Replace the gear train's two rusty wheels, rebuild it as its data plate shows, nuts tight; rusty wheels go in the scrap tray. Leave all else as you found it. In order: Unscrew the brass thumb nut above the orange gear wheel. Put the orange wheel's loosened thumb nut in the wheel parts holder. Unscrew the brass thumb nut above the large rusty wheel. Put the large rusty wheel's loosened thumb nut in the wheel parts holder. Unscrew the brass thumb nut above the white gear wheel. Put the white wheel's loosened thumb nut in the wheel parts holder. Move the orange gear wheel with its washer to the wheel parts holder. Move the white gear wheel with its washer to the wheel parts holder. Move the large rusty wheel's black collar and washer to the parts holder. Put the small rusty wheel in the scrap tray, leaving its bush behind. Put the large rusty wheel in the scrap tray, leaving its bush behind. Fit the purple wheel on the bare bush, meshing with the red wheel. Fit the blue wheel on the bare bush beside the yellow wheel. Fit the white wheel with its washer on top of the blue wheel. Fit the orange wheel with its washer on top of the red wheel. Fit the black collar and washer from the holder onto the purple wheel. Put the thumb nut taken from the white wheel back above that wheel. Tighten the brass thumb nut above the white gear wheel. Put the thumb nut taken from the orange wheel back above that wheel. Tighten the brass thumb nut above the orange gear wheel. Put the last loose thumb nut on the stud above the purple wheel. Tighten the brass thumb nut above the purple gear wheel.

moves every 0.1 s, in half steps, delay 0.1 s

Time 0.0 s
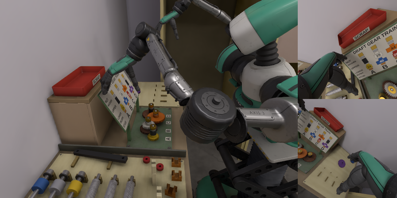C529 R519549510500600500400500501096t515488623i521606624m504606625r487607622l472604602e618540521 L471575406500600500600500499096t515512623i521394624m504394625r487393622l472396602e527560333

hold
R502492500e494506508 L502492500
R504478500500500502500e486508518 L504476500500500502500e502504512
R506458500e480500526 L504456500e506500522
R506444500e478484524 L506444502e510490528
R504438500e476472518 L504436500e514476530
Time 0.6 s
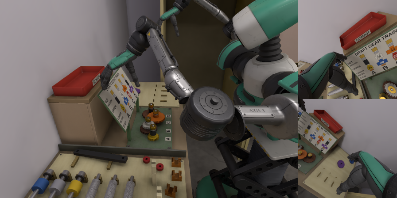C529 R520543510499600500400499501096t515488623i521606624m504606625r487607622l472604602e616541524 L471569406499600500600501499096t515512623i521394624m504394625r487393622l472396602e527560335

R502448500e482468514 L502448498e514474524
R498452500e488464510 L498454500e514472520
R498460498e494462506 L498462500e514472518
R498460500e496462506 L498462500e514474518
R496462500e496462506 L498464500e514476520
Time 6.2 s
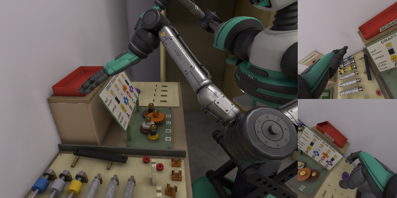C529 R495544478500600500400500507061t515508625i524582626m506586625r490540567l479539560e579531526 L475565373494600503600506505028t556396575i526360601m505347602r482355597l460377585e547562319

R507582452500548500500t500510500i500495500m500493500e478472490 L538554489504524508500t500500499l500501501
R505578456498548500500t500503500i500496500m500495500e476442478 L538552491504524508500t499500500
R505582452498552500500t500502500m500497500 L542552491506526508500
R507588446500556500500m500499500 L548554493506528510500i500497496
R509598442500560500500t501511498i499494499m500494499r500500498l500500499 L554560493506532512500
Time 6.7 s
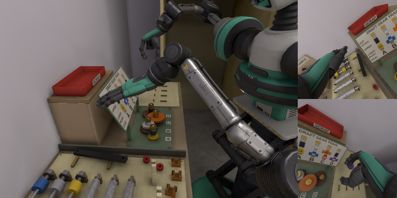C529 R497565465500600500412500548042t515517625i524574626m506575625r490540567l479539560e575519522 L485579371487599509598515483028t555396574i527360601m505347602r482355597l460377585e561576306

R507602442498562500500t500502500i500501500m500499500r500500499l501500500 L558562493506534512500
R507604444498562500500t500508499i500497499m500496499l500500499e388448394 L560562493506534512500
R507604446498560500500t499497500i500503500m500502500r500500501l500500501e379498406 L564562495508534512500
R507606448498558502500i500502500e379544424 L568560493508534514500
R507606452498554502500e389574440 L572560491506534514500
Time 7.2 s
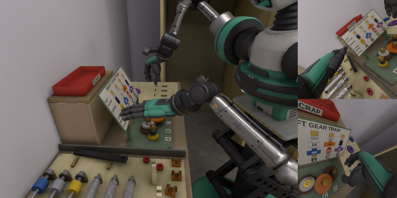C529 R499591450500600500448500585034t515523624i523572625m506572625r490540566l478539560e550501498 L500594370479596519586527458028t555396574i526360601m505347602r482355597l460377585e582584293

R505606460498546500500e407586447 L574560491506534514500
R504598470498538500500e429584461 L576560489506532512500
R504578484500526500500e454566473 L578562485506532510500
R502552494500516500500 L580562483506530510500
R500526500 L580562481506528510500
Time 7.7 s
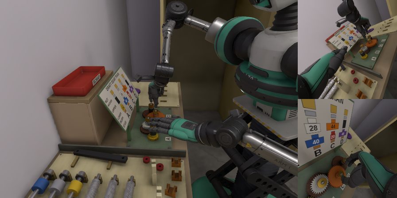C529 R501614442500600501478499598039t515520624i524574625m506574625r490540566l478539560e529520485 L518609368475592530567538437028t555396574i526360601m505347602r482355597l460378585e606578282

L576562479506526510500
R502500500 L570560475504522508500
L564558473502518508500e542472495
L552548477502516506500e540492501
L542538483502512504500e532504506
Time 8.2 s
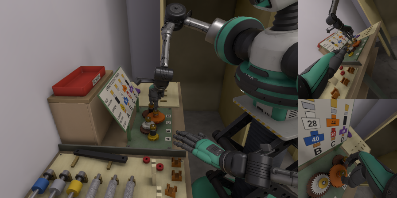C529 R501616442500600500480500598039t515520624i524574625m506574625r490540566l478539560e527522484 L536624363474589538551546427028t555396574i526360601m505347602r482355597l460378585e619564276

L524522490e518500502
L512510496
L502500498500502500500
hold
hold
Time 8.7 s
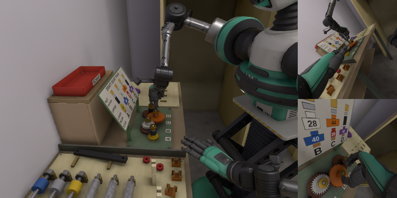C529 R501616442500600500480500598039t515520624i524574625m506574625r490540566l478539560e527521484 L540628361475588540547547425028t555396574i526360601m505347602r482355597l460378585e624564277

Re500506506
Re500526520
Re498542526
Re500554530
R498496500e502548528
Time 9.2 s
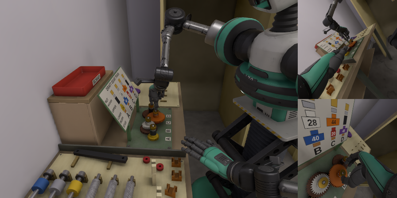C529 R501616442500600500480500598039t515520624i524574625m506574625r490540566l478539560e527526487 L540628361475588540547547425028t555396574i526360601m505347602r482355597l460378585e623564277

hold
R498498500
hold
hold
hold
R506516498e496498492
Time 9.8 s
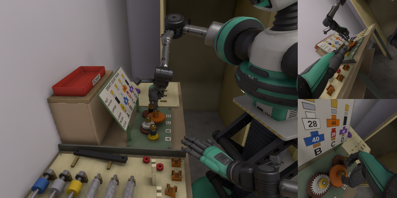C529 R501616442500600500480500598039t515520624i524574625m506574625r490540566l478539560e527532490 L541628361475588540547547425028t555396574i526359601m505347602r482355597l460378585e624564277

R510534496e490494478
R508540496e488486470
R502534498e490488474
R500518498e494490482
hold
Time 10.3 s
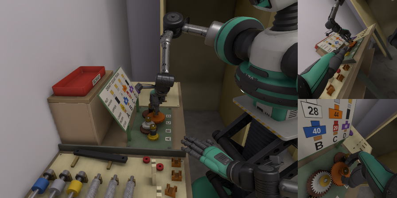C529 R502623442500600500480500598039t515520624i524574625m506574625r490540566l478539560e525530486 L540627361475588540547547425028t555396574i526359601m505347602r482355597l460378585e624564277

hold
Rt500502500i500498500m500498500
Rt500508500i500492500m500492500
Rt500511500i500489500m500489500
Rt500503500i500498500m500499500l501500499
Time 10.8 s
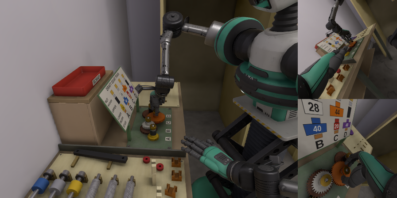C529 R502624442500600500480500598034t515522624i524571625m506572625r490540566l478539560e525530485 L540628361475588540547547425029t555396574i526359601m505347602r482355597l460378585e623564277

Rt502520494i499491497m499491496r500500498l501500498
Rt504535485i498484494m499484492r500500497l501500497
R500500502t506543477i497479491m499479490
Rt507545474i497478491m499478489r500500497l501500497
Rt507545473m499478489r500500497
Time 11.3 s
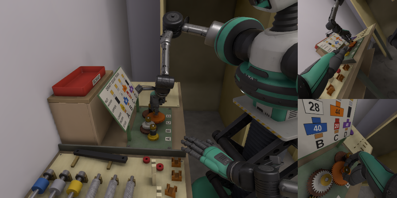C529 R502624441500600500480500598018t515531623i524563624m506565624r490540564l479539557e525530485 L540628361475588540547547425029t555396574i526359601m505347602r482355597l460378585e623564277

Rt507546472i497476490m500476489l501500497
Rt506545473i496478491m503479490r500500497
Rt505541477i494482493m504481491l500500498
Rt504537481i492488495m499482492r500501497l500500498
R496500502500476500500t504531487i495489496m497485494l500500498
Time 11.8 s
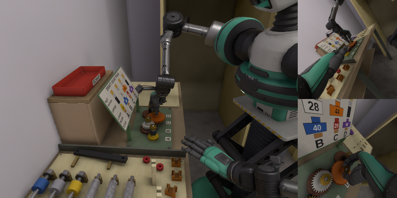C529 R503624441500600500480500598016t514531623i526560624m508565624r490540560l480539554e525530485 L541628361475588540547547425029t555396574i526359600m505347602r482355597l460378585e623564277

R498500502500432500500t504524491i496492497m498489496r500501497l500501498
R498500504500394502500t503516495i497496498m500493497
R498500504500378502500t503514496i498497499m501494498r499501498
R498500502500376500500t501508498i499498499m501497499r500501500
R498500502500376500500t499501499i500499500m500501500r500500501l500499501
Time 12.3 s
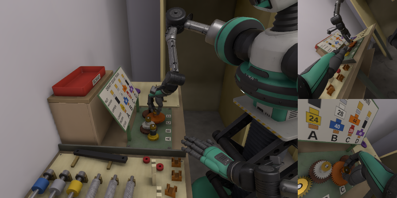C529 R502624442500600500428500569018t516529624i524562624m505564624r490541557l479540551e530526493 L541628361475588540546547425029t555396574i526359600m505347602r482355597l460378585e623564277

R498500500500376500500t499507499i499501500m501500500r500499509l500499508
R498500500500376502500t500516496i499497499m501497499r500499507l500500506e593500585
R500500500500376502500t501527492i498492498m500491497r499501503l500501502
R498498500500376502500t502537484i498485495m499485494r500500497l501501498e542444507
R494500500500376502500t501535485r500500497
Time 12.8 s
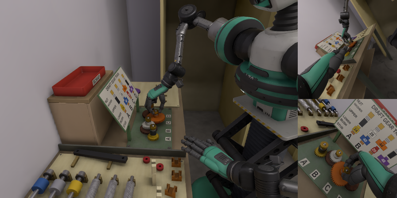C529 R503624442501600500404501472018t517530624i523562624m506564624r490540563l478540557e550523513 L541627361475588540546547425029t555396574i526359600m505347602r482355597l460378585e624564277

R492498500500376502500t500530488i499488496m500487495r500500497l501501498
R492498500500376502500t499526490i499491497m500490496r500500497l500500498
R492498498500376502500t496521492i499495498m500494497l500500498e445474425
R494498496500376502500t495516495i499497499m500497499r500501497l500500498e451520463
R494498496500376500500t493513497i500499500m500499500l500501498e458554495
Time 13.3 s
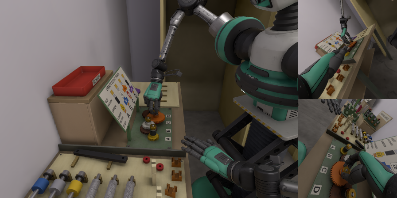C529 R503624442500600500487500401017t520529624i523561624m506562624r490540558l479540553e541509496 L541628361475588540546547425029t555396574i526359600m505347602r482355597l460378585e624564277

R492498498500376500500t493511497i500501500m501501500e456564495
R492498498502376500500t493510497i500501500r499501499l500501499e452560479
R492498496502376502500t494507498i500501500r499501500e447554461
R494498494500376502500t494507498i500498500r500501501l500500501e451540449
R496498494500402500500t497503500i500498500m500498500r500500501e461534457
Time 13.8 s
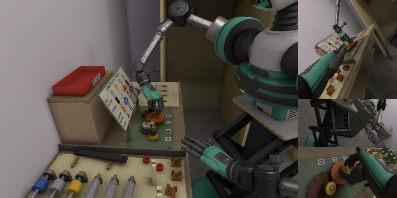C529 R503623443500600501573500431020t518530624i524565625m507565625r490542556l478542551e533520492 L541628361475588540547547425029t555396574i526359600m505347602r482355597l460378585e624564277

R496498494500446500500t501500500i500498500m500499500r500499500l500499500
Rt501499500i499500499m499500500l500500499
Rt501498499i499500499m500501499r500500499
Ri499501499m500502499
Rt500497500i500501500m500503500
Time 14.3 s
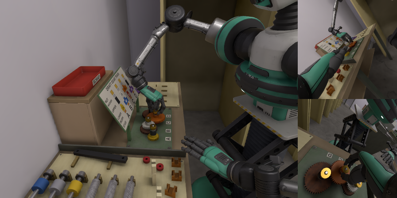C529 R502623442500600500595500469023t518528625i524567625m506566625r490541557l478541551e528524487 L541628361475588540547547425029t555396574i526359600m505347602r482355597l460378585e624564277

Ri500501500
R500500500500508500500i500501500
R504500506500546500500
R506500510500590500500i499500500
R504498510498616500500t500498500r500500501l501500501e561496587
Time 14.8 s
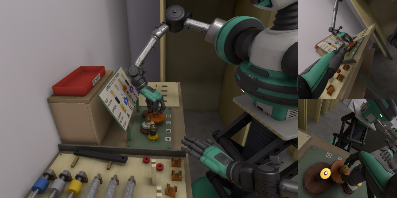C529 R502623442500600500591500459029t518525624i524569625m506569625r490542556l478541551e529524489 L540628361475588540547547425029t555396574i526359600m505347602r482355597l460378585e624564277

R502498504498622500500t498498500r500499504l501499504e569496585
R502498498498622498500l500499503
R502498496498622498500
R502498496496622500500t499500500m500501500r500500502l501498503
R500498496498622500500t499500500r500500502 Li500498497
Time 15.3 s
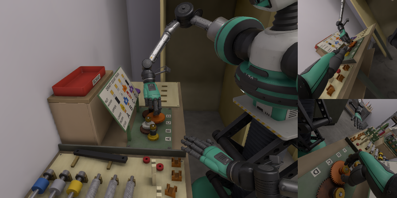C529 R503623443501600501513501401030t517524624i524569625m506569625r490541560l478540554e545521507 L540628361475588540547547425029t555396574i526359600m505347602r482355597l460378585e624564277

R500498498498622500500l501499503
R498500500500622500500t499500500r500500502
R498502500500620500500r500500502l500500502
R496502500500618500500r500500502e465482449
R498502500500618500500r500500502e468536498
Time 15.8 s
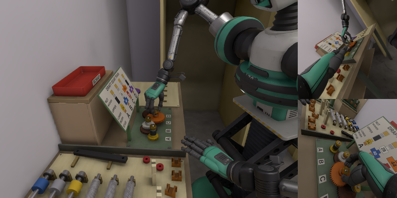C529 R503623442501600499420500440031t515523624i524569625m506570625r490541563l479539558e547505498 L541628361475588540547547425029t555396574i526359601m505347602r482355597l460378585e624564277

R502502502502620498500r500500502l500500501e462576523
R504502504502620498500e448584503
R500502502502622498500e435568467
R498502498502622498500
R498500494500622498500t500503500i500498500m500498500
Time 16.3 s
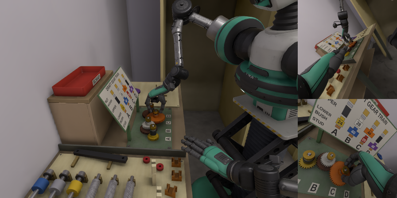C529 R502623443500600499407500538031t515523625i524569625m506570625r490541566l478539559e536518497 L541628361475588540547547425029t555396574i526359601m505347602r482355597l460378585e624564277

R498500492500620500500t500501500i500496500m500495500
R498500492498616500500i500496500
R498502492498580500500i500496500m500496500
R498502494498536498500t501514497i499496499m500496499r500500499l501501499
Rt503532489i498487496m499488495r500500497l501501498
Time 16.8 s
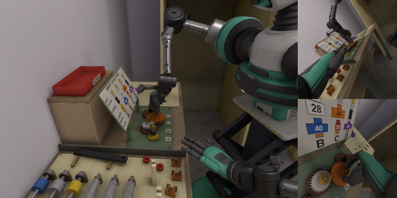C529 R502624442499600500477500597026t515524625i524565625m506565625r490541566l478539559e525526483 L540628361475588540547547425029t555396574i526359601m505347602r482355597l460378585e624564277

Rt506546477i497480491m499480489l501500497
R500500500500500500500t505540481i498482493m499481491r500500497l501500497
R500498500500478500500t503533485i498485494m499484492r500500497
R500498502500436500500t503530488i499487496m499486494r500500497l501500498
R500498502500396500500t501525490i499490496m500489495r500500497l500500498
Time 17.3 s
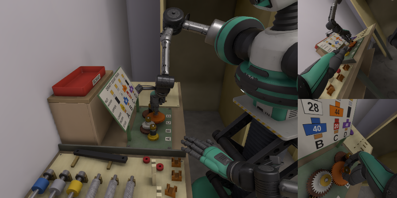C529 R502624442500600500476500597017t516530624i523562624m506564624r490541562l479539556e525526483 L540628361475588540547547425029t555396574i526359601m505347602r482355597l460378585e624564277

R500498502500380500500t500520493i499493498m500492497l500500498
R500498502500376502500t499515495i499496499m500495498r500501497l500500498
R500498502500376502500t498512496i499497499m500496498l500501498
R500498502500376502500t498511497r500501498e581484589
R500498502502376502500t497513496m500495498r499501498l500501499
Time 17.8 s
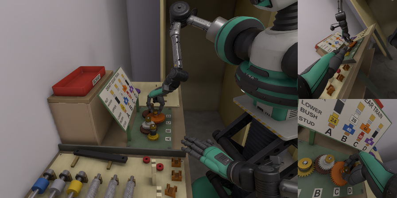C529 R503624442500600499407501536019t517529624i523563625m506564624r490541558l479539553e536520498 L541628361475588540547547425029t555396574i526359601m505347602r482355597l460378585e624564277

R500496502502376502500t498517495i499494498m499493497l500501499e573470549
R498496502500374502500t499525491i499490497m499489496r499501499
R496496502500374502500t499527490i498488496m499487495r500501499l500501499
R496496502500376502500
R496496502502376502500t499526490m500488495
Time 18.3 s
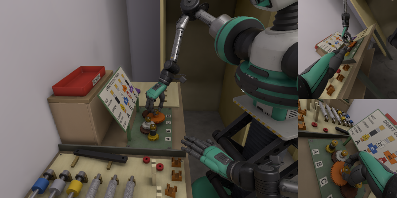C529 R503623442500600500429500429018t517530624i523563624m505564625r490542556l478541551e549510505 L541628361475588540547547425029t555396574i526359601m505347602r482355597l460378585e624564277

R496496504502376502500t498523491i499490496m500490495e459492457
R496496502500374500500t497521493i499491497m500491496
R496494502500374500500t497519493i499492497e452534473
R496494502500376500500t497517494i499492498m500491496e452546477
R496494502502376502500t497517494i499493498e452552475
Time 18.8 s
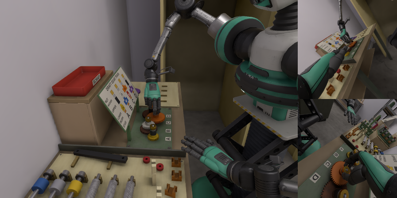C529 R503623443500600500516500401018t517530624i523563624m505564625r490543556l478542551e540512497 L541628361475588540547547425029t555396574i526359600m505347602r482355597l460378585e624564277

R498494502502376502500e451550467
R498494500502376502500e453544459
R498494500500398500500t499509498i499496499m500494498e463534463
R498494500500442500500t501501500i501500500m500499500
R498496500500502500500t501499500i500501500m500501500
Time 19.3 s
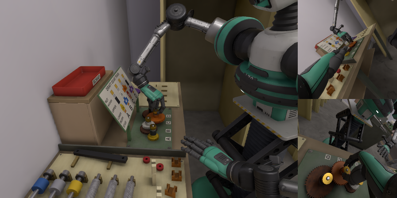C529 R503623443500600500592500461019t515530624i523563625m506565625r490543556l478542551e530523490 L540628361475588540547547425029t555396574i526359600m505347602r482355597l460378585e624564277

R500498500500562500500t500499500i500502500m500502500
R500502500500602500500t500498500i499502500
R500502500498620500500t500498500i500503500m500502500
R500500500498622498500t500497500i500502500
R500498498496622498500m500501500
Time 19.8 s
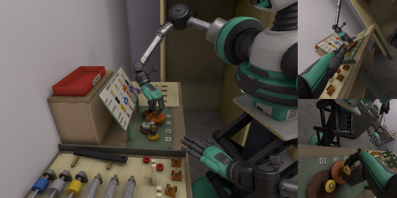C529 R503623443500600501554501416025t516527624i524568625m506569625r490543556l478542551e539522502 L540628361475588540547547425029t555396574i526359600m505347602r482355597l460378585e624564277

R500498496498622500500t500499500
R500500496498622500500
R502500498498622500500t500499500r500500503l500499503
R500500498498622500500t500499500
R498498500500622500500r500500503l500499503
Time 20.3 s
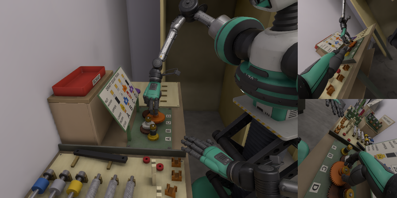C529 R503623443501600500463500407028t515526624i524568625m506569625r490543556l478541551e549513507 L541628361475588540547547425029t555396574i526359600m505347602r482355597l460378585e624564277

R498500500500622500500t500499500i500501500l501499503e471464444
R498500500500622500500r500500502e470514482
R500502502502622498500e462556507
R502504504502622496500e450572499
R502504502502620498500r500499501l500500501e436568471
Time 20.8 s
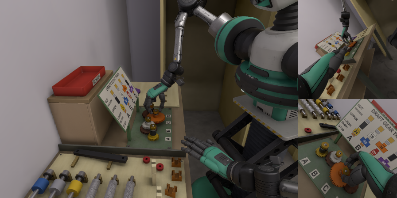C529 R502623442500600499401499486030t515524624i524569625m506569625r490542560l479540556e544510500 L541628361475588540547547425029t555396574i526359600m505347602r482355597l460378585e624564277

R500502498502620500500m501501500r500500502l500500502e431560451
R498498494500622500500r500500502
R498500494500622500500t500504500i500496500m501495500r500498505l500499503
R498500494500622500500m500495500r500498504
R498502494500600498500t500499500i500496500m500495500
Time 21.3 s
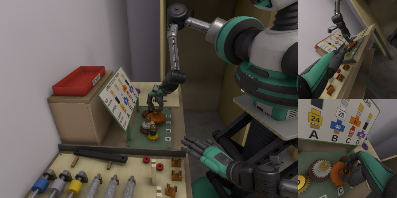C529 R502623443499600500447500585028t514524624i524568625m507567625r490541565l478539559e527524486 L541628361475588540547547425029t555396574i526359600m505347602r482355597l460378585e624564277

R498502494498556498500t501504499i500499500m500499499l501500500
Rt502520495i499493498m499492497r500500498l501501498
R500500496498502500500t504538485i497483494m499483492r500500497
Rt506543479i497479492m499479490l501500497
Rt506542477m499479489r500500497l501500497
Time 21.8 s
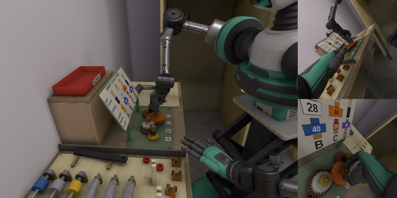C529 R502624442500600500480500598019t515529624i523563624m506564625r490540564l479539558e525526483 L540628361475588540547547425029t555396574i526359600m505347602r482355597l460378585e624564277

R498500500500500500500t505537482i497481493m499480491r500500497
Rt503530487i497486495m499485493r500500497l500500498
R498498502500478500500t502523492i498490497m501488496r500500497l500500498
R498500502500434500500t501519494i499492498m501490497l500500498
R498498502500398500500t500512497i499495499m501493498r500501497l500501498
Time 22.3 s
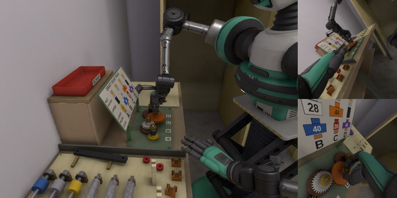C529 R502624442500600500476500597017t515530624i523563625m505563625r490540560l479539554e525526483 L541628361475588540547547425029t555396574i526359600m505347602r482355597l460378585e624564277

R500498502500380500500t500509497i499497499m501495498l500501498
R500500502500376500500t500507498i499499499m501497498r500501498
R500500502500376502500t499506499i499500500m501498499r499501499l500501499
R500498502500376502500t498508498i500499500m501497499r499502499e583490591
R502498500500376502500t498516496i500496499m500494498r499501500l500501500
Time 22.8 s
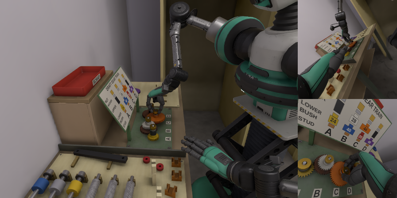C529 R502623442501600500407501537021t516527624i523563625m506563625r490541557l479541552e536521499 L540628361475588540547547425029t555396574i526359600m505347602r482355597l460378585e624564277

R502498500500374500500t499524492i499490497m499490496r500501500e575472551
R500498500500374502500t499522493i499491497
R498498500500376502500i498491497r500501499
R498498502500376502500t499518494l500500499
R498496502502376502500t499517495i498492498m500491497
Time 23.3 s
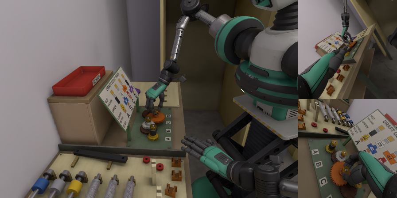C529 R503623442500600500422500437018t516529624i524563625m505563625r490543557l478541552e551513508 L541628361475588540547547425029t555396574i526359600m505347602r482355597l460378585e624564277

R498496502502374502500t499516495i499493498m501492497e457488449
R498496502500374500500
R498496502500376500500t498514496i499494498m500494497e454538479
R500496502500376500500t497511497i499495499m500494498e454550485
R500496504502376502500t497510497e452558481
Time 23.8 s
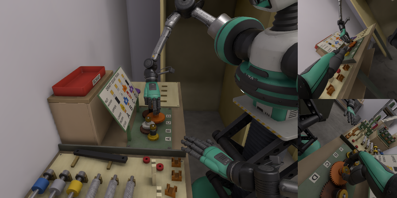C529 R503623443500600500516500401019t516529624i524563625m506563625r490543556l478541551e540511497 L540628361475588540547547425029t555396574i526359600m505347602r482355597l460378585e624564277

R498496504502376502500e449546461
R498496504502376502500t499508498i499495499m500494498e451540453
R498496502502398500500t500504499i499497499m500496499
R498498502502442500500t501500500i500499500m500499500
R500500502500502500500t501499500i500501500m500500499
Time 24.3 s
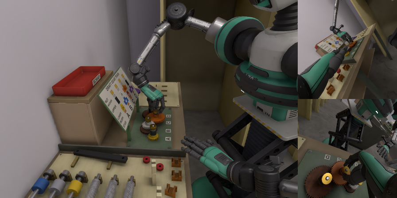C529 R503622443500600500592500461020t513529624i524564626m506565626r490543556l478541551e530522489 L540628361475588540547547425029t555396574i526358600m505347602r482355597l460378585e624564277

R500500502500562500500t501498500i500501500m500501499
R500502502500602500500t500498500i500502500m500502500e545500571 Li500499499
R498502500498620498500t500497500i500503500m500502500
R500500498496622498500t500497500i500504500m500503500
R500498498498624500500m500503499 Li500499498
